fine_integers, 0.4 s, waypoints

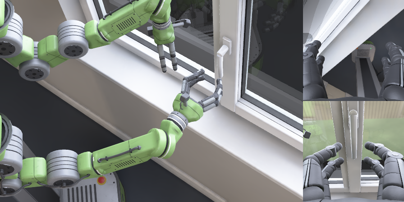R 678 -18 1244, 71 71 0, 71 -71 0, 45, tips 18 -30 146, 18 30 147, -18 30 147, -18 -31 147. L 566 197 1138, 0 0 -100, 0 -100 0, 126, tips 18 74 147, 18 -74 147, -18 -74 147, -18 74 147. Camera 564 -813 2555, -5 50 -86, 98 -13 -12
67839,-1846,124380,-17562,-7290,-17629,4476,1842,-3030,14646,1842,3046,14686,-1842,3045,14686,-1842,-3054,14686,56609,19705,113807,31416,5,-9,12610,1842,7402,14656,1842,-7410,14652,-1842,-7410,14653,-1842,7410,14652

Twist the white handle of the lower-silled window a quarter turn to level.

70308,545,123791,-18340,-7630,-16985,2938,1842,-2218,14645,1842,2149,14685,-1842,2149,14685,-1842,-2172,14685,56643,19718,113791,31412,6,0,12610,1842,7402,14656,1842,-7410,14652,-1842,-7410,14652,-1842,7410,14652
